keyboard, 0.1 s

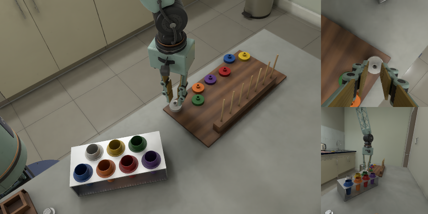R -17 763 637, 0 100 0, -91 0 41, 29. Base. Camera 1633, -7 79 61, 100 9 0

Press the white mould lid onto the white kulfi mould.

> f6
